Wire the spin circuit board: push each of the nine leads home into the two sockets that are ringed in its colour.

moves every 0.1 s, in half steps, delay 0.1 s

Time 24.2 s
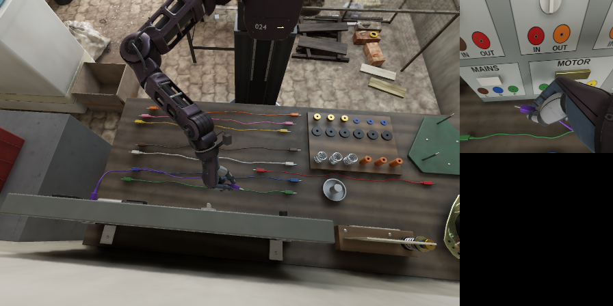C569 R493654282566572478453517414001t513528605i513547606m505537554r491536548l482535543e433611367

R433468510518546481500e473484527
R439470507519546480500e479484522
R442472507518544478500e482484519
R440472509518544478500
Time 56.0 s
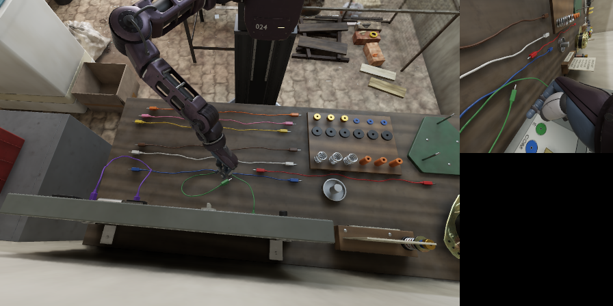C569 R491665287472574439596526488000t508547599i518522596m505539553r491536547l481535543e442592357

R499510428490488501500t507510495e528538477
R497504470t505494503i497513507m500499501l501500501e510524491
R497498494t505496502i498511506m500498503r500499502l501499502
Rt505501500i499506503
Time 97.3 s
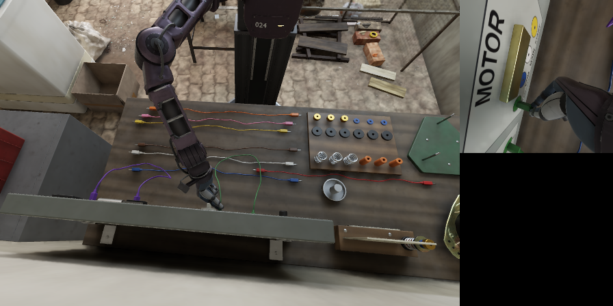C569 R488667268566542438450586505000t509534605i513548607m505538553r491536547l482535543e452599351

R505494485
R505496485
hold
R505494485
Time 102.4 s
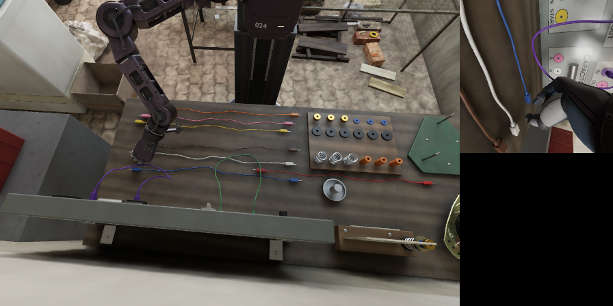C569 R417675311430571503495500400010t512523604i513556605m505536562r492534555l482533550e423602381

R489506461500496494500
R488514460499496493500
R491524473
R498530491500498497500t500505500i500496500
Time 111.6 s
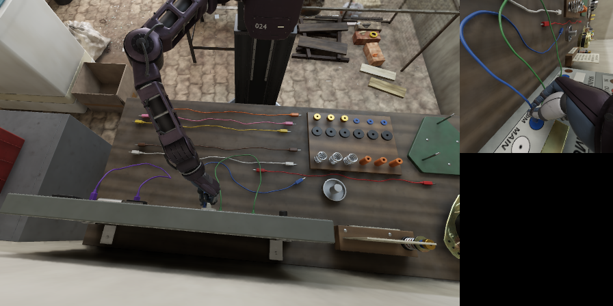C569 R477668271475572435596526492000t513532605i514547606m505537562r491534555l482533550e444603357

Rm500500497
Rm500500497r500500498l500500498
R501498499r500500498
hold
R503496494m500500497r500500498l500500498
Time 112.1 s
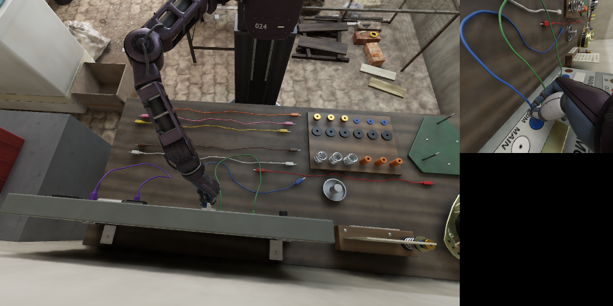C569 R477668271475572435596526492000t513533605i514546606m506537557r491534552l482533547e444604356

R503494489
R501494483
R501494477r500501498l500501499
R501496477
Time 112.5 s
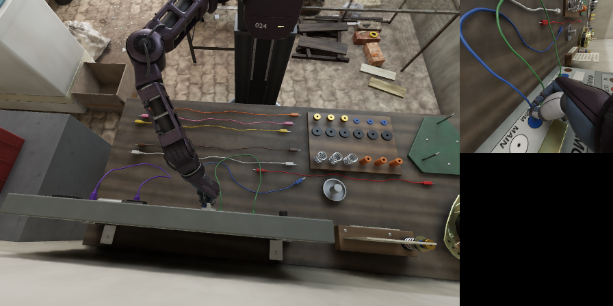C569 R477667270475572435596526493000t515533605i514546606m506537555r491534550l482534545e445605355

R501496480
R501498483
R498502483
R495502483
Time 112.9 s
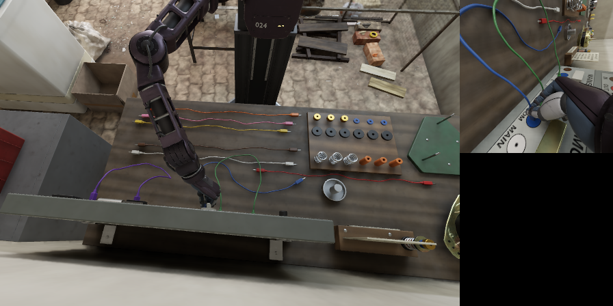C569 R477667269475572436596526493000t516533605i514546606m506537555r492534549l482535544e446605355

R494500481
hold
R498500489
hold
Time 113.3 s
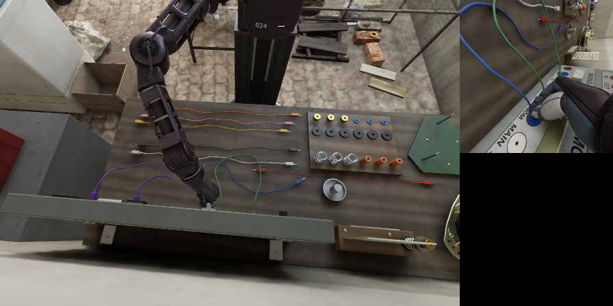C569 R477667268475572435596526493000t516533605i514547606m506537555r492534549l482535544e447606355

hold
R499502496
R501504504
R501504507
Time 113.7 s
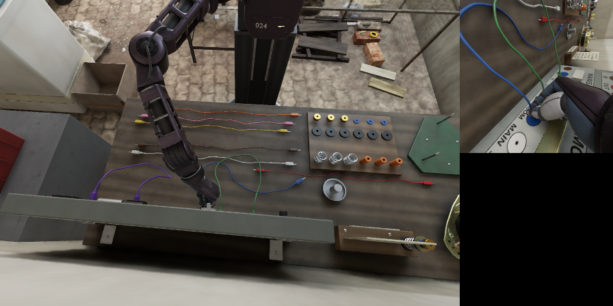C569 R477667269475572435596526493000t514533605i514547606m506537555r492534549l482535544e446605355

R502502509r500501500
R502500509t500506498i501493498m500500501r500501501l501500501
R504498507t500497499i500502499m500500505r500500503l500500501
R507490513t500491499i499508499r500498504l501498503
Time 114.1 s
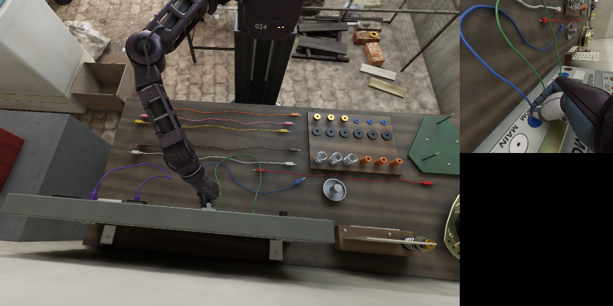C569 R477668270475572435596526492000t512532605i513547606m506537556r492535550l482535545e445604356

R510480520500502500500t500490499i499509499m500500505l500499503
R530466532507508493500t500492500m500499503r500499503e491452502
R551458540515514486500t500496500i500503500m500500502l500500501
R573468536524522478500l500500501
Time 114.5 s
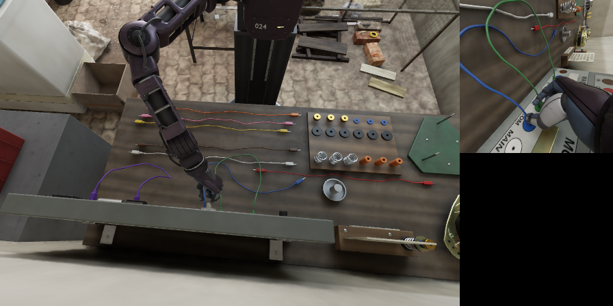C569 R482662276475576440597522488010t512523604i513556605m506536562r492533554l482533548e443595357

R585484525530528473500r500500501l500500501
R584496515532530470500l500500501
R575500508532530470500r500501501l500500501e541502473
R565502506532530470500
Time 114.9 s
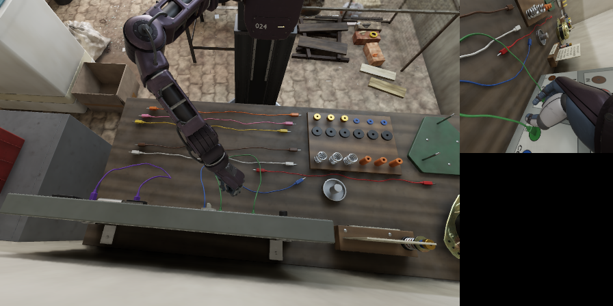C569 R500661280482592464595507471011t513523604i513556605m506537562r492533555l482533549e451593352

R559502505531530472500
R556504505532532470500l501500501
R554502505532532470500
R552502504532530470500
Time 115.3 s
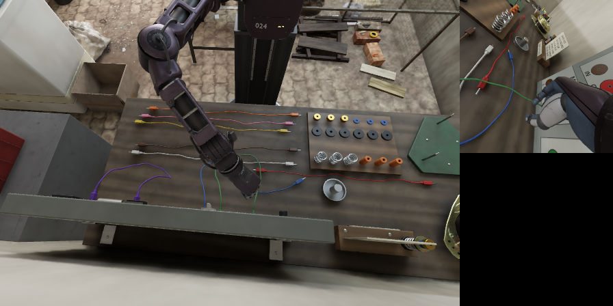C569 R512662282498599490586496450011t513523604i513556605m506537562r492534555l482533550e457596348

R554504505532530470500
R556506505531530472500
R559506505531530472500e532518487
R566508507531532472500
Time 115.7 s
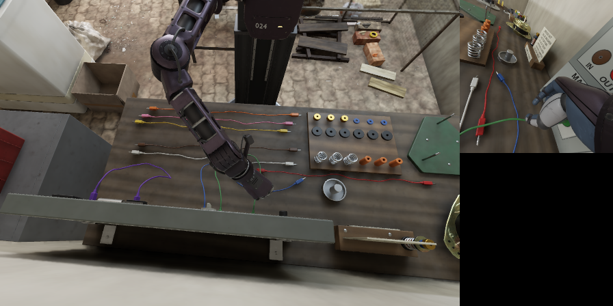C569 R524663283520597512572494430011t513523604i513556605m506537562r492534555l482533550e464601346

R570510509531532472500
R577518510530528473500
R580530513527524476500
R566540513518520481500
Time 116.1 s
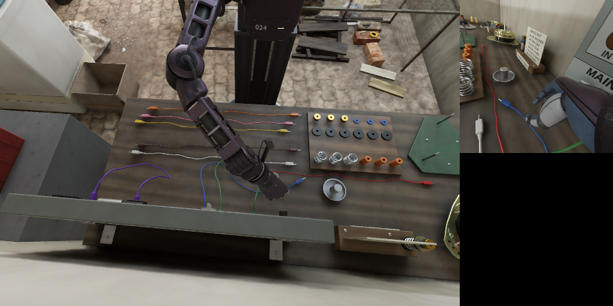C569 R541667286543587526554499416011t513523604i513556605m506537562r492534555l482533550e472608344

R542544510510512488500
R522536509506506495500
R511522506
R504510504
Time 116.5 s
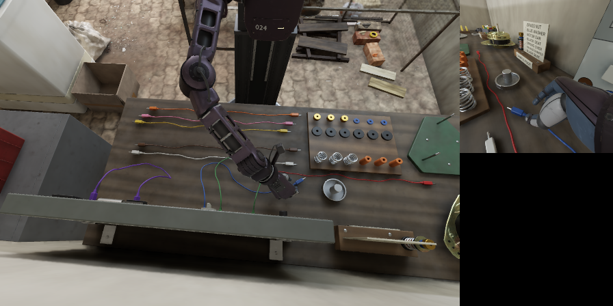C569 R547674287549582529549501413011t513523604i513556605m506537562r492534555l482533550e476614344

R503502503
hold
hold
R508504506499500499500
R515510511500500497500
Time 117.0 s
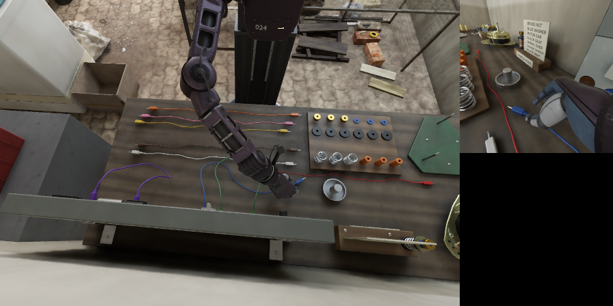C569 R548675287549582528549500413011t513523604i513556605m506537562r492534555l482533550e476615344

R522518515503500494500
R525524515503502492500
R518526511503502492500
R511524506t500505500i500495500
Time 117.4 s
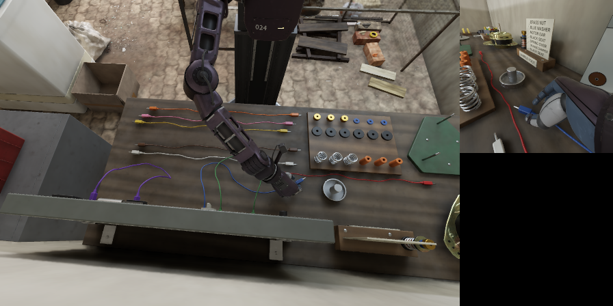C569 R552679290553580529549500413011t513523604i513556605m506537562r492534555l482533550e478620345

R507518505
R504510502i500495500
R503506503t499504500i500495500
R503506503500500500500t499504500i501494500
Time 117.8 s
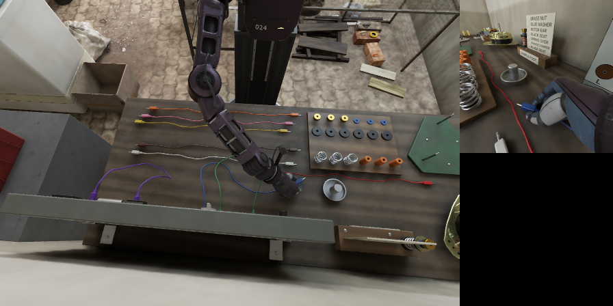C569 R553681290554578530548499412005t514526605i513551606m506537562r492534555l482533550e479623346

Rt499505500i501494500
Rt499502499i500497499
R501500504t499506498i501493497r500500499l500500499
R501490504t500510497i502489496m500500497r500500497l500500498
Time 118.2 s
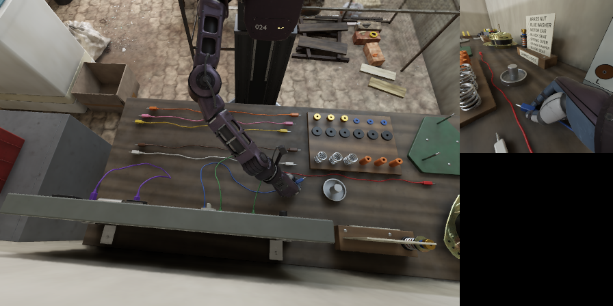C569 R553681290555578529548499412002t514528605i513549606m506537562r492534555l482533550e479623346

R501472501t500509497
R501456501t500507498i501493498l500500498
R500458503t500505498i500495498m500500497r500500498l500500498
R500468503r500500498
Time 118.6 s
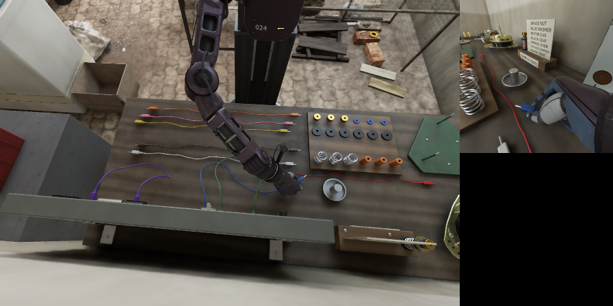C569 R553675290555578530548499412001t513528604i514548606m506537559r492534553l482533548e476617344

R501482501t501505499l500501498
Rr500501499
hold
hold
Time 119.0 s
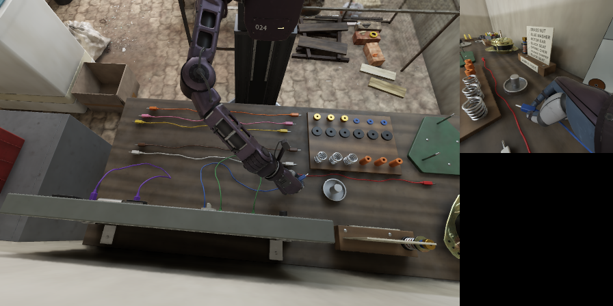C569 R553672290554578530548500412002t513528605i513548605m506537557r492534551l482534546e476615344

R503488503t501508498i501494498
R501472501504504499500t502512497i502490497m500500499r500500499
R493454498514514495500t502512496i502489496m500500498r500501498l500500498e487454495
R485440495526524490500t501511496
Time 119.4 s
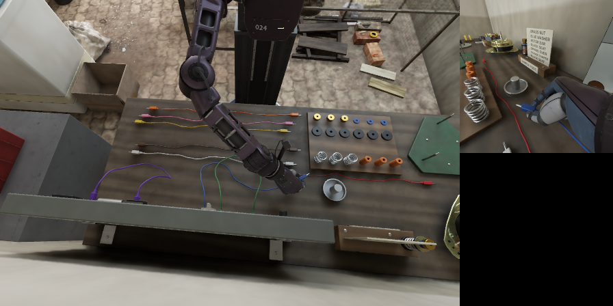C569 R553668290556577530546502411001t514529605i514549606m506537556r492535550l482534545e474610343

R480438493533530486500i502488496m500500498r500501498
R478446493535532485500e471468504
R476454492535536485500e469478507
R478460493536536483500m500501498r499500499l500501499
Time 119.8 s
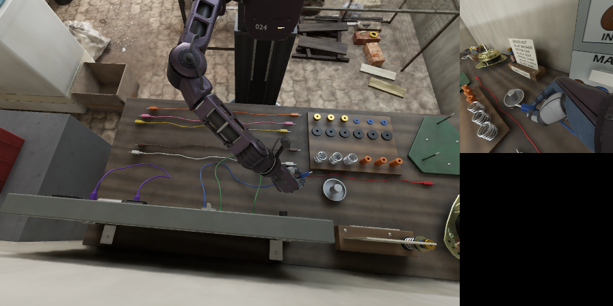C569 R548656289570563533526520406001t514529604i514548606m506537554r492536548l482534544e468602344

R482464495536536483500
R482470495533536483500e478478506
R479476495533536483500e474484510
R476480495533536483500e474488510
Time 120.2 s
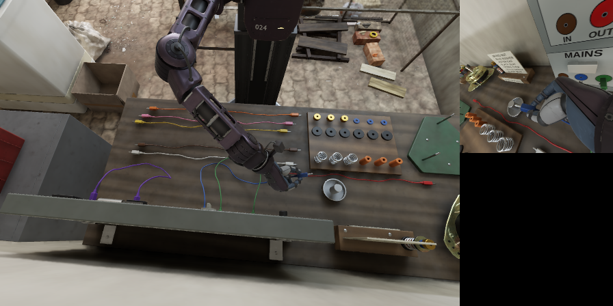C569 R544648287586545525505542409001t513529604i515548606m506538553r491536547l481535543e463597346

R475488493533536483500
R473498495535538482500
R473510495532538482500t503511497
R478518496532538482500e484508506
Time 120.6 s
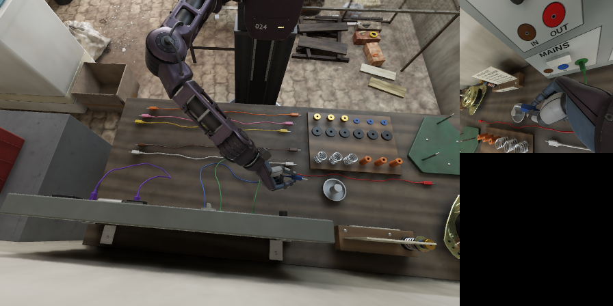C569 R538646285595528510489564424001t513529604i515548606m506538553r491536547l481535543e459595347

R480524496532538482500
R483528499531538480500
R486528499531538480500
R489532500532538479500e497512500
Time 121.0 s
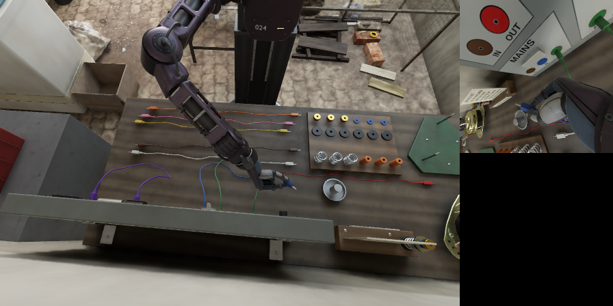C569 R534651283598514487481582446001t515529605i515548606m506538553r491536547l481535543e457596348

R487534498531536480500
R486538497531536477500
R486540494531536477500
R485542489531538477500
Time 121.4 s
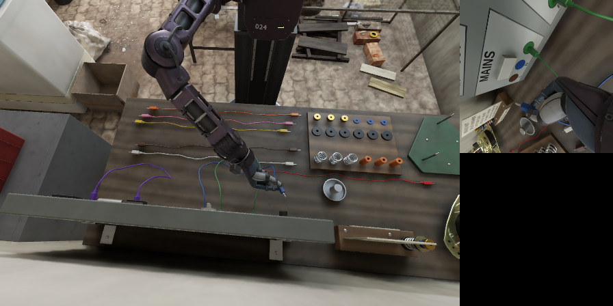C569 R530659281593504463484595471001t515529605i515548606m506538553r491536547l481535543e458600348

R484544479529536479500
R484542468526532479500t500512496i501487495
R489530458522524483500e513556502
R494514454515518489500t499515495i502484494e517548501
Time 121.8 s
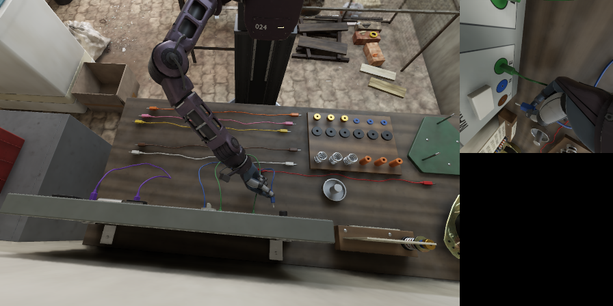C569 R526668275581500441496600495001t515529605i514548606m506538553r491536547l481535543e460610348

R494504464509510495500t500517493i503482492e517532498
R498500477t500519492i503480491
R502498490t501522491i503477489
Rt502523490i503475488
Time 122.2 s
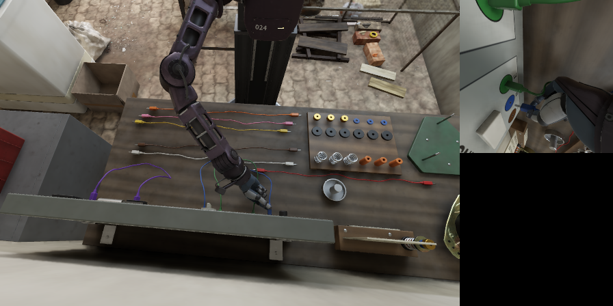C569 R525669268577500437500600501001t513530604i516548606m506538553r491536547l481535543e463615348

R501498501t502516494i501482492
Rt502511497i501488496
hold
Ri499487495
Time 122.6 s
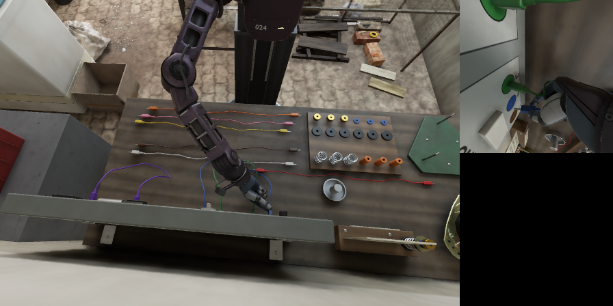C569 R525669268577500437500600500001t511529604i515548606m506538552r491536547l481535543e463615348

hold
hold
R503498500503502500500
R501498499510504499500
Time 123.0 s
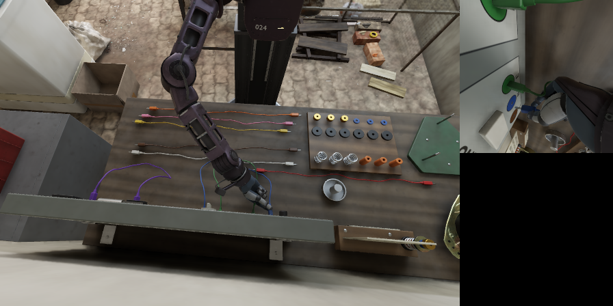C569 R525669267577501436500600501001t511529605i513548606m506538552r491536547l481535543e463614347

R501496499516508499500
R500494497518510499500
R503496497516506499500
R501498499510504499500
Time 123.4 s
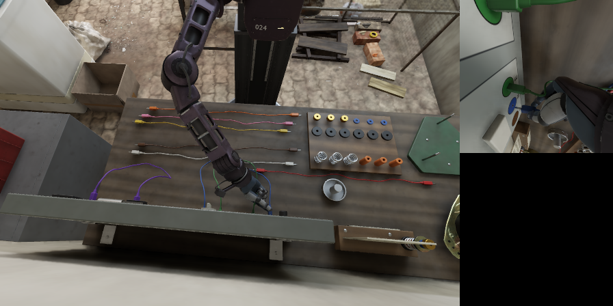C569 R525669267574507433501599512001t511529605i513548606m506538552r491536547l481535543e465611346

R501498501
hold
hold
hold
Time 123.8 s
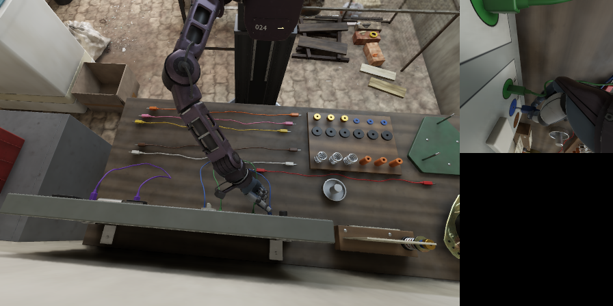C569 R525669266573509432502599515001t511529605i513548606m506538552r491536547l481535543e466610346

R503498500501500501500
R503498497503500500500
R503498494
R503500494
R502498493
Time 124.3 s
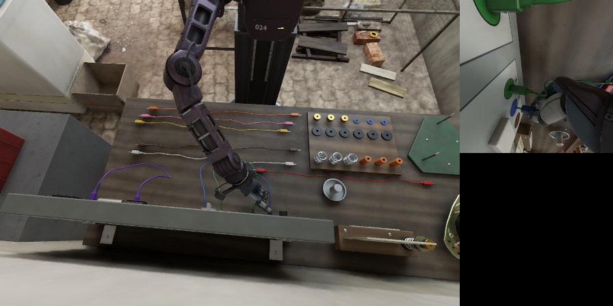C569 R525669265573510432502599516001t511529605i513548606m506538552r491536547l481535543e467611345

R500496492
R499496487
R501496486t504515495i503484494
R502496487t504517494i503482493
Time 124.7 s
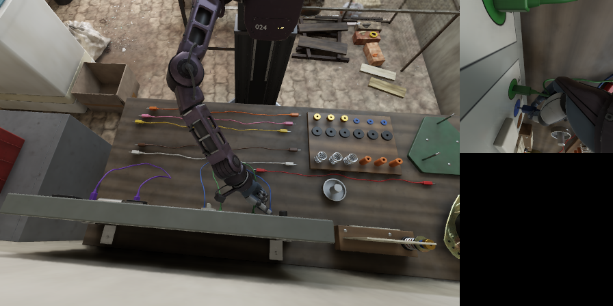C569 R525668264573510432502599516001t509529604i513548606m506538552r491536547l481535543e469613345

Rt505519493i504480491
Rt505521492i502477490
R501496499t506522491i500475488
Rt507523490i504474487
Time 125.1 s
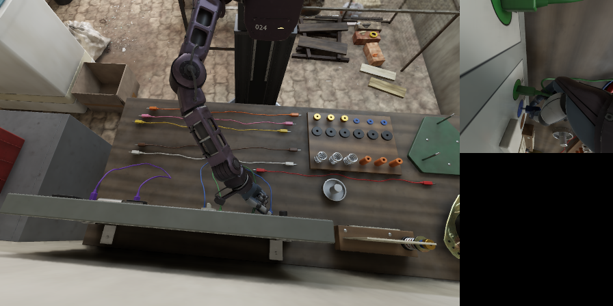C569 R525669262573510432502599517000t508531604i514548606m506538552r491536547l481535543e470613345

Rt507524490
hold
hold
hold
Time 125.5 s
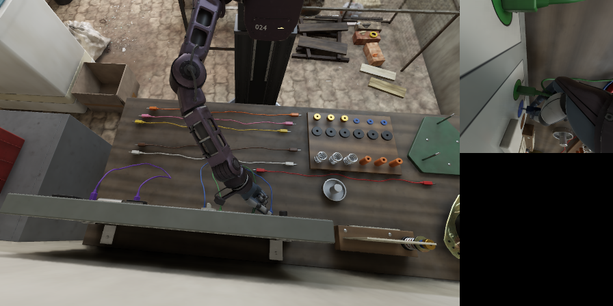C569 R525669262573510432502599517000t507531604i513548606m506538552r491536547l481535543e470613345

hold
hold
hold
hold
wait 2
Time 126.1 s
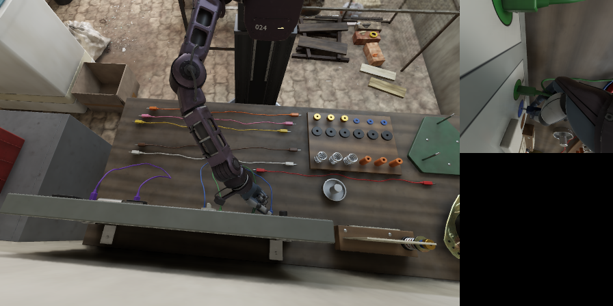C569 R525669262573510432502599517000t507531604i513548606m506538552r491536547l481535543e470613345

hold
hold
hold
hold
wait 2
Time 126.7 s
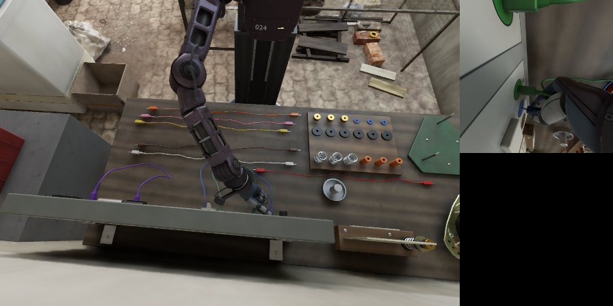C569 R525668262573510432502599516000t507531604i513548606m506538552r491536547l481535543e470613345

hold
R502498496t508526488i506472485
R499498493t508528487i506470484
R499496493
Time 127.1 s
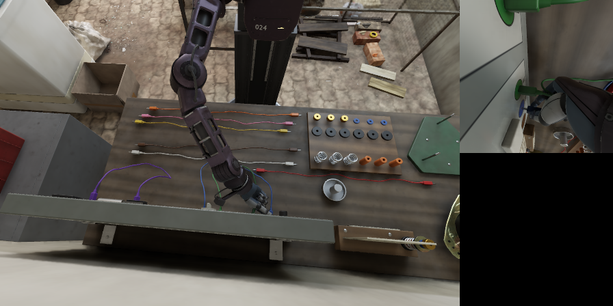C569 R524669262573510432502599517000t507531604i513548606m506538552r491536547l481535543e470614345

hold
hold
hold
hold
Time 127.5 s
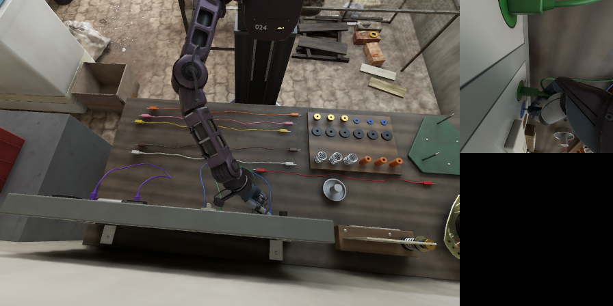C569 R524669261573510432502599517000t506532604i514548606m506538552r491536547l481535543e471614345

hold
hold
hold
hold
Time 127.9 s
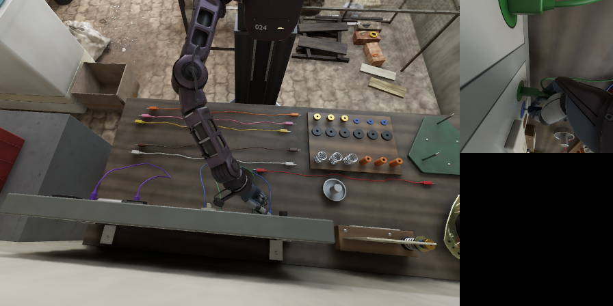C569 R524669261573510432502599517000t506532604i514548606m506538552r491536547l481535543e471614345

hold
hold
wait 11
R502496496t510528486i506468482
R502496493t510529485i507467481
